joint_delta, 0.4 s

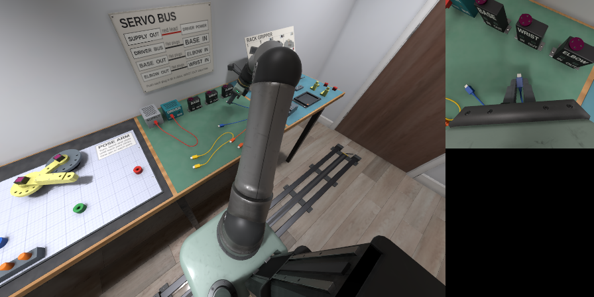R joints 50 32 10 84 25 61 -88, 543 -332 59, 38 27 -88, 56 -83 -1, 13. Torso joints 373. Camera -6 106 526, 51 -36 -78, -58 -82 0

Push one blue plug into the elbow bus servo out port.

R454542422431509413732487
